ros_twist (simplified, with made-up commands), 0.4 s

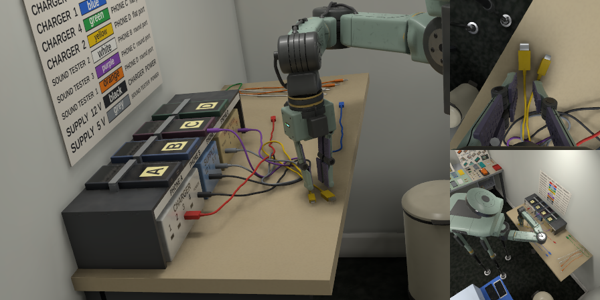R 345 274 827, 0 -1 -100, 19 98 -1, 23. Base. Camera -564 892 1360, 83 -40 -38, -49 -86 -17

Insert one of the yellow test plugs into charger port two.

twist: {linear: {x: -0.018, y: 0.002, z: -0.008}, angular: {x: 0.00, y: 0.00, z: 0.00}}
gripper: {position: 0.023}
cmd_vel: {linear: {x: 0.000, y: 0.000}, angular: {z: 0.000}}
